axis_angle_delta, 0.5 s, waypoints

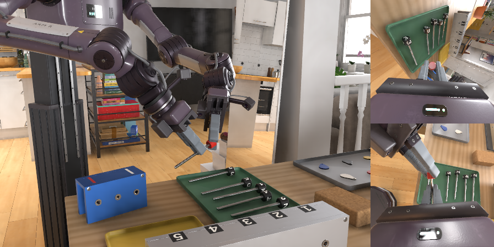R 595 -227 84, 44 44 -78, 85 -49 21, 5. L 613 -188 94, 28 -77 -58, 35 -48 81, 18. Camera 935 -895 303, -48 85 -21, 88 48 -2

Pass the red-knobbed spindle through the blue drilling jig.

right position: 0.0 -0.1 0.0; rotation: 0.77 -0.31 -0.57 0.1; gripper: 2.6
left position: 0.0 0.0 0.0; rotation: 0.32 -0.91 -0.27 0.1; gripper: 0.0
